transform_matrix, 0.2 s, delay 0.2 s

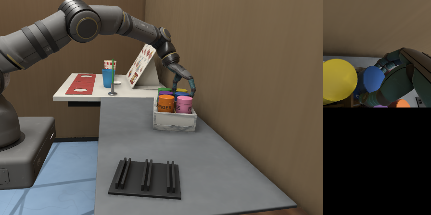R 608 166 101, 0 1 -100, 65 -76 0, 50, tips 13 7 104, 18 70 105, 3 70 105. Base. Camera 333 -606 293, 24 93 -29, 97 -23 7
matrix: 0.758 0.653 0.004 0.608 0.653 -0.758 0.007 0.166 0.008 -0.003 -1.000 0.101; gripper: 0.050; thumb: 0.013 0.007 0.104; index: 0.018 0.070 0.105; middle: 0.003 0.070 0.105
base: 0.000 0.000 0.000

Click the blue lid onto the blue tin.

matrix: 0.758 0.652 0.004 0.604 0.652 -0.758 0.007 0.164 0.008 -0.003 -1.000 0.141; gripper: 0.060; thumb: 0.013 0.002 0.105; index: 0.018 0.076 0.105; middle: 0.004 0.076 0.105
